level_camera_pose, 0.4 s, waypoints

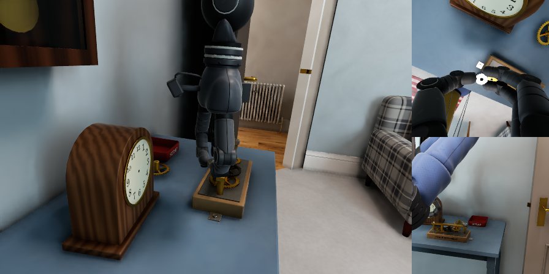R 26 191 400, 0 100 1, -18 -1 98, 10, tips 0 -18 158, 15 14 160, -15 15 159. Base. Camera 299, 2 32 95, 100 -7 0
R507548350500600501482499598010t500500500i500500500m500500500 B500500500

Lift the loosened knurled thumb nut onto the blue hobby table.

R503550344500600500554500584000t500506497i500495498m500495498
